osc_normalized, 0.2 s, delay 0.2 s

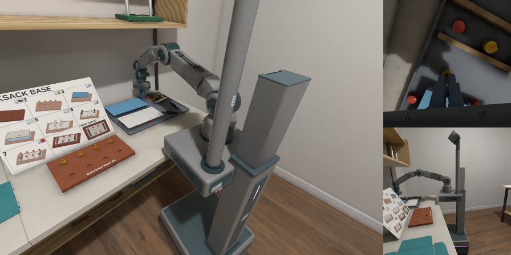R 744 72 33, 0 1 -100, -76 -64 -1, 4. Base. Camera -375 513 593, 64 -53 -56, -59 -80 8

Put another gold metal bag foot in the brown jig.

[-0.015, 0.011, 0.169, 0.000, 0.000, 0.000, 0.99, 0.000, 0.000, 0.000]
